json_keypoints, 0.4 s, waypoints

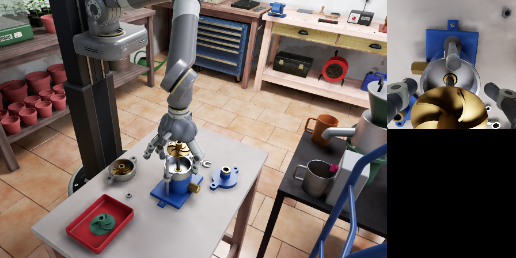R 588 -357 119, 0 0 -100, -100 9 0, 98, tips 0 -62 176, 30 99 175, 0 59 179, -30 109 170. Camera 889 -948 713, -32 75 -58, 90 42 5
{"arm": {"points": [588.3, -357.2, 238.7, 647.0, -362.3, 118.7, 529.4, -352.2, 118.8], "thumb": [0.0, -62.3, 176.1], "index": [30.3, 98.9, 174.8], "middle": [0.0, 59.0, 178.6], "ring": [-30.3, 109.2, 169.5]}}

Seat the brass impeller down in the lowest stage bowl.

{"arm": {"points": [588.5, -357.4, 281.6, 644.6, -351.2, 161.7, 532.9, -364.0, 161.5], "thumb": [0.0, -57.6, 176.1], "index": [30.3, 125.1, 156.9], "middle": [0.0, 56.2, 178.6], "ring": [-30.3, 124.3, 157.1]}}
